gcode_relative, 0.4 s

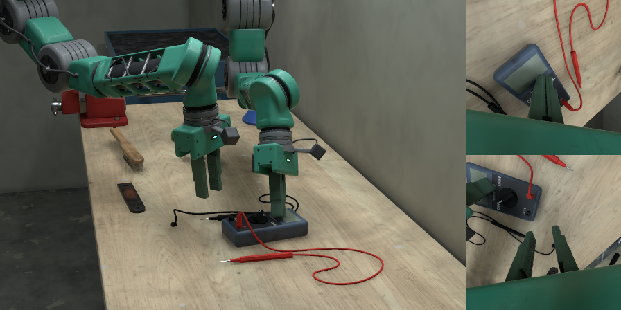R 402 61 89, 2 9 -100, 66 -75 -6, 30. L 422 189 32, 44 -7 -90, 70 -60 39, 0. Camera 1702 -193 609, -92 21 -32, 22 97 0

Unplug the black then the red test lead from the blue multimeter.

T1 G91 G1 X14.4 Y20.1 Z1.6 A8.5 B-12.1 C4.1 S30.2
T2 G91 G1 X0.0 Y0.0 Z0.0 A0.0 B0.0 C0.0 S0.3
